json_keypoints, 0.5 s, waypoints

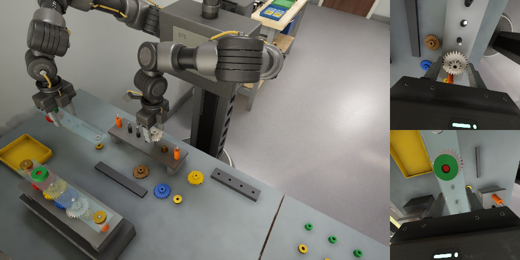R 588 -230 164, 0 0 -100, -100 -2 0, 49. L 447 41 138, 0 1 -100, -100 0 0, 58. Base. Camera 880 427 774, -60 -32 -73, -53 84 7
{"right": {"points": [587.9, -229.6, 283.9, 622.9, -228.8, 164.0, 553.6, -230.4, 163.8]}, "left": {"points": [446.3, 40.2, 257.5, 407.8, 41.4, 137.4, 485.8, 41.3, 137.7]}, "base": [0.0, 0.0, 0.000]}

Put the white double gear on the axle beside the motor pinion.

{"right": {"points": [588.5, -229.0, 284.5, 618.4, -228.5, 164.6, 559.1, -229.8, 164.5]}, "left": {"points": [444.6, 39.1, 253.6, 409.9, 38.8, 133.8, 478.0, 39.8, 133.4]}}
